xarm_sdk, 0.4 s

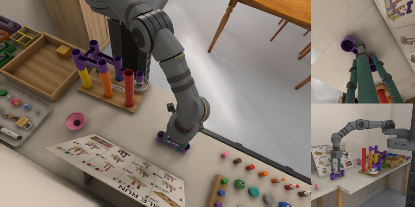R 473 451 50, 0 0 -100, 100 -4 0, 56. Base. Camera 747 394 791, -49 -9 -87, -36 93 11
arm.set_servo_cartesian([473.4, 451.0, 49.6, 179.8, -0.1, 87.6])
arm.set_gripper_position(374)
base.move(0.0, 0.0, 0.0)

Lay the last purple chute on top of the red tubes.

arm.set_servo_cartesian([473.4, 451.5, 31.0, 179.8, -0.1, 87.1])
arm.set_gripper_position(229)
base.move(0.0, 0.1, 0.0)
